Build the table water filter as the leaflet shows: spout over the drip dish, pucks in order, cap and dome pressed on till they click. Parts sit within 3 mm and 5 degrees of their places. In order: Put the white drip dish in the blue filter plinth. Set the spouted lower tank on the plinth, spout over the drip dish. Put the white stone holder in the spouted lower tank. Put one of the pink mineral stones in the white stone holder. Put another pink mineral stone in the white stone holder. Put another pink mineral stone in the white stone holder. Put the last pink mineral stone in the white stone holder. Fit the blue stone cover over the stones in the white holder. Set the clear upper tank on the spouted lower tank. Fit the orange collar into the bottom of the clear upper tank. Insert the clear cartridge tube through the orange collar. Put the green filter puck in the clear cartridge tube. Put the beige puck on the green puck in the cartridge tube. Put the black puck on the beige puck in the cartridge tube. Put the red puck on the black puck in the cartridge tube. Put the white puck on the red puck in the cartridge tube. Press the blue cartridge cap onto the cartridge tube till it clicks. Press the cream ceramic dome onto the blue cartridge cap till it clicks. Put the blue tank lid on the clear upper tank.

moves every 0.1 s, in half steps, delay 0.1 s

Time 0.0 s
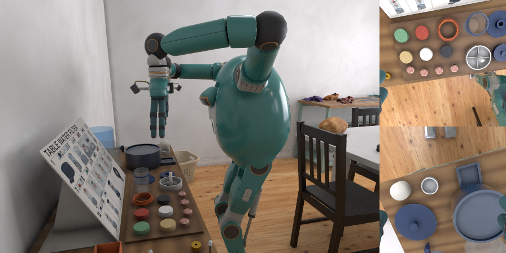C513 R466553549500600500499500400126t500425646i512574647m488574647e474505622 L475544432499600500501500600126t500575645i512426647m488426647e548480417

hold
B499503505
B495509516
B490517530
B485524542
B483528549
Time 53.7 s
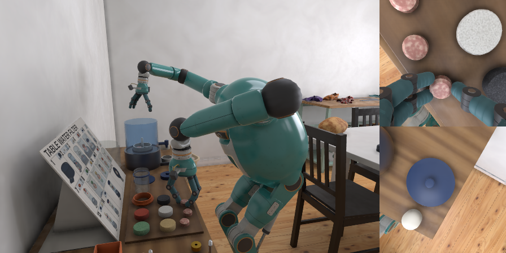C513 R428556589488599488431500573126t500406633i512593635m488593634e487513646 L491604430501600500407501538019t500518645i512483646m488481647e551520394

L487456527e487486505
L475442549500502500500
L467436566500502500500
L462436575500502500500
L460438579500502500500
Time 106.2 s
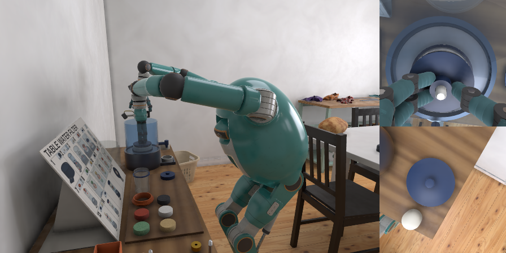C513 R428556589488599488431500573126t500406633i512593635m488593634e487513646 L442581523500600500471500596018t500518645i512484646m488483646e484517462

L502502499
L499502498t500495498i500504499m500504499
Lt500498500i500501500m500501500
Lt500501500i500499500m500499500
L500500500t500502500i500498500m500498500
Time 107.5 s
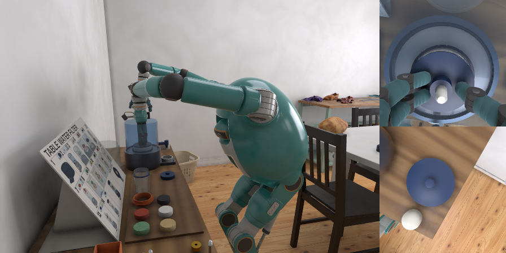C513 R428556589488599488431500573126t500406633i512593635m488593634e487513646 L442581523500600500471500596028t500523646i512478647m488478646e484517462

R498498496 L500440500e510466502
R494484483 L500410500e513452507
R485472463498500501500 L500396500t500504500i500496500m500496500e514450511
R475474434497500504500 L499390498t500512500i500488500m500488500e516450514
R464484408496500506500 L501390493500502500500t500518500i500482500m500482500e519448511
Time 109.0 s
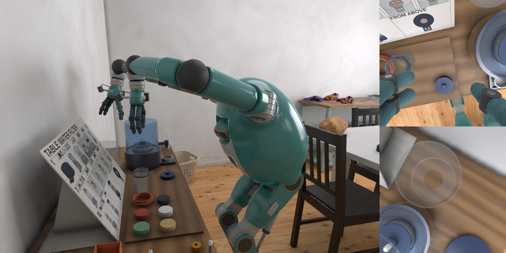C513 R402557525479596480431500572126t500406633i512593635m488593634e460515594 L450558477499600500513500599065t500542646i512459647m488460646e503509424

R473562429494500505500 L518548399499528498500e549526437
R481584454494500505500 L519550401499526498500e554528439
R489586479 L519550401500526500500e553526446
R496566493497500504500 L519548401500528500500e556520451
R502538499 L518554403500528500500
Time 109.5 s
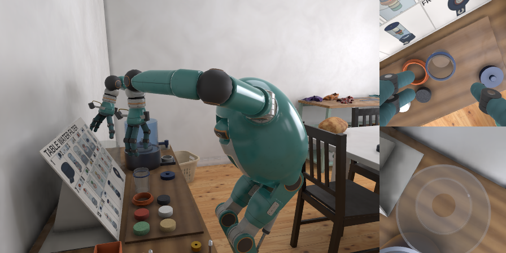C513 R398575514476594477431500572126t500406633i512593635m488593634e458525586 L454571450500600500538500593065t500542646i512459647m488460646e517515409

L516562413500526500500
R500500500 L512582440500524500500
L506598468500522500500
L503590487498518501500
L501568497498512501500
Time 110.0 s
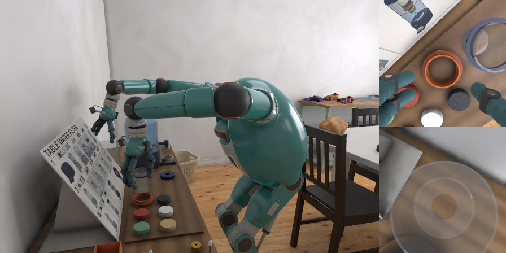C513 R398577514475594477431500572126t500406633i512593635m488593634e458525586 L457593436500600500556500583065t500542646i512459647m488460646e523524403

L501538502500506500500
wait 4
L500500500
hold
hold
R500506500t500501501m500499500
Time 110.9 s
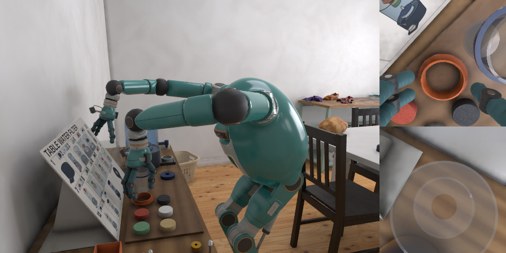C513 R398577514475594477431500572126t500406633i512593635m488593634e458525586 L457598436500600500558500581065t500542646i512459647m488460646e523526403

R501512502t500506504i500496502m500496503
R501522502t500502501i500499500m500499500
R498530501t500507504i500495503m500494503
R500534500t500500501i500499501m500499501
R500532500t500503502i500497502m500497502
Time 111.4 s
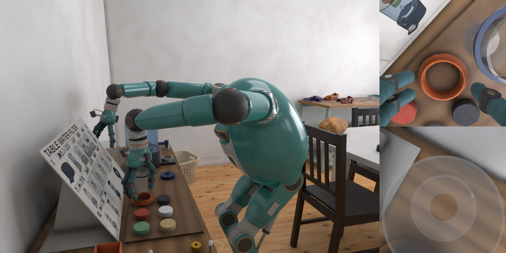C513 R398583514475594477431500572126t500411636i512589637m488588637e457529587 L457598436500600500558500581065t500542646i512459647m488460646e523526403

R500520500t500508504i500492504m500492504
Rt500499499i500501500m500501500
Ri500502499m500503499
R500500500t500498500i500500501m500500501
Rt500508506i500489507m500489507
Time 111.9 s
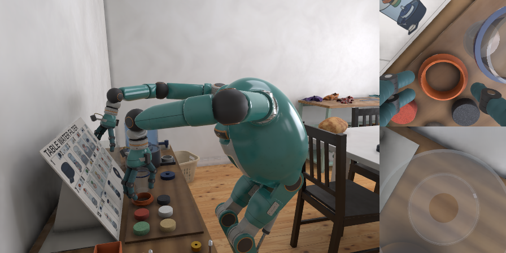C513 R398586514475594477431500572126t500411636i512588638m488588638e457530587 L457598436500600500558500581065t500542646i512459647m488460646e523526403

Rt500510507m500488508
Rt500502501i500499501m500499501
Rt500506503i500497501m500496502
Rt500513505i500492503m500490503
Rt500517507i500488505m500486505
hold
Rt500516507i500486506m500486506
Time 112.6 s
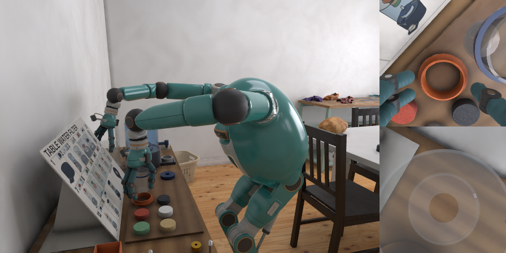C513 R398585514475594476431500572126t500418641i512580643m488580642e457530587 L457598436500600500558500581065t500542646i512459647m488460646e523526403

Ri500487505
hold
R500496500
R500474500498500501500
R500442500
R500408500499500503500e505452497
R500390500499500503500e510442493 Le497494499
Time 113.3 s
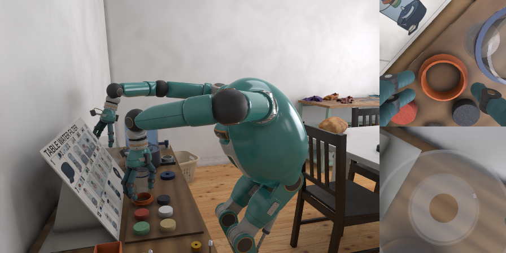C513 R398575514475594476431500572126t500418641i512580643m488580643e458525587 L457598436500600500558500581065t500542646i512459647m488460646e523526403

R502384499e512440489
R502384499498500501500
R504392503t500518506i500487505m500486505
R506388504499500503500
R518388504497500504500
